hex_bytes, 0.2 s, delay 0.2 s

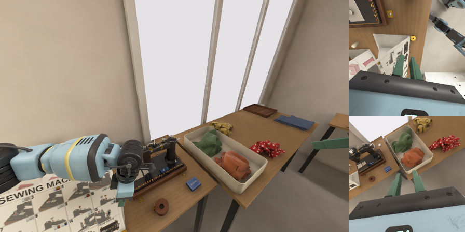R 415 214 251, -16 73 66, 97 1 23, 30. L -192 466 243, -29 95 -11, 28 -2 -96, 17. Base. Camera 1463, 0 45 89, 100 0 0

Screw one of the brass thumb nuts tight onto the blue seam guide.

800800800800800800BB183185186E86582693AA5F800800800
